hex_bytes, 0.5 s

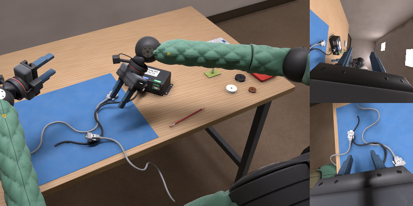R -112 837 915, -50 79 -35, -52 4 85, 54. L -318 682 906, 52 1 85, 11 -99 -6, 54. Camera 948, 2 68 73, 100 -2 0

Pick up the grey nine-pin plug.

AA16039DE6849DDB368287557F05A9854A1B75582E
